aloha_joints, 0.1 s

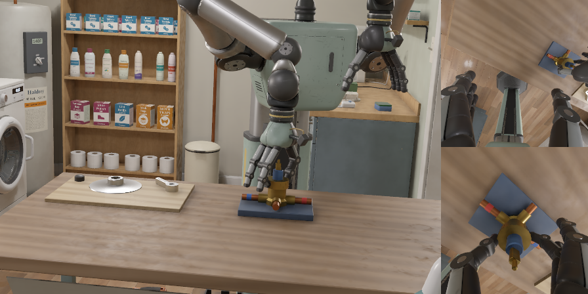R joints -54 145 43 106 -59 20 -138, 530 -244 961, 0 0 -100, 39 -92 0, 48, tips 0 -34 144, 23 78 145, 0 31 146, -23 78 145. L joints 143 2 -121 84 -68 55 -102, 517 0 1192, 0 0 -100, 0 -100 0, 126, tips 0 76 145, 23 -74 147, 0 -74 147, -23 -74 147. Torso joints 724. Base. Camera 1984 -813 1393, -94 27 -22, 27 96 4
[2.489, 0.034, -2.120, 1.468, -1.194, 0.960, -1.784, 1.00, 0.000, 0.076, 0.145, 0.023, -0.074, 0.147, 0.000, -0.074, 0.147, -0.023, -0.074, 0.147, -0.951, 2.537, 0.756, 1.854, -1.026, 0.357, -2.400, 0.38, 0.000, -0.034, 0.144, 0.023, 0.078, 0.145, 0.000, 0.031, 0.146, -0.023, 0.078, 0.145, 0.724, 0.000, 0.000, 0.000]

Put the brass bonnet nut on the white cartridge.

[2.489, 0.034, -2.120, 1.467, -1.194, 0.961, -1.785, 1.00, 0.000, 0.076, 0.145, 0.023, -0.074, 0.147, 0.000, -0.074, 0.147, -0.023, -0.074, 0.147, -1.000, 2.511, 0.824, 1.842, -1.088, 0.338, -1.925, 0.26, 0.000, -0.006, 0.136, 0.023, 0.078, 0.145, 0.000, -0.012, 0.127, -0.023, 0.079, 0.145, 0.723, 0.000, 0.000, 0.000]
